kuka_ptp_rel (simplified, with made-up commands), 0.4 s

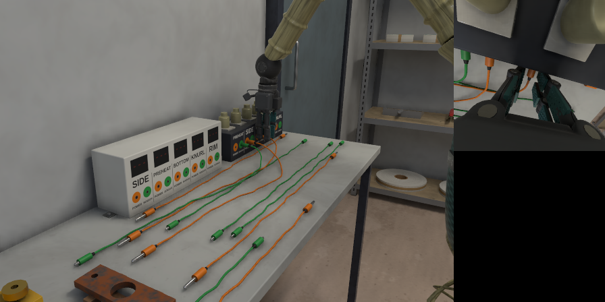R joints 145 17 -19 109 -4 -32 -5, 656 -493 61, 1 -1 -100, -29 -96 0, 24. Torso joints 541. Camera 423 799 433, 26 -91 -32, -96 -28 -1

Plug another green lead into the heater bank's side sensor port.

PTP_REL {A1 3.34, A2 -1.39, A3 -1.94, A4 1.76, A5 1.61, A6 -1.73, A7 2.44}
GRIP(56.3)
